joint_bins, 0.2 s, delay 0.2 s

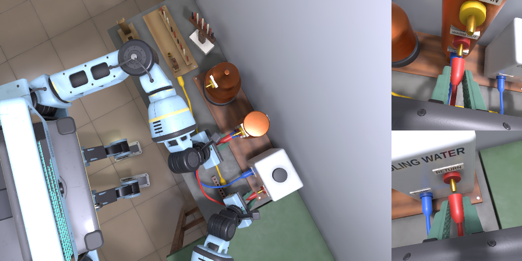R joints 105 49 -97 104 -133 52 58, 617 -217 939, 65 16 -74, 23 -97 0, 20. L joints 119 11 -99 99 -126 89 102, 563 7 1029, 66 13 -74, 19 -98 0, 20. Torso joints 448. Camera 469 7 2004, 1 6 -100, 97 -26 0

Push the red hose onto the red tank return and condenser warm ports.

128 124 129 120 131 126 124 1 127 128 128 122 128 125 123 0 128
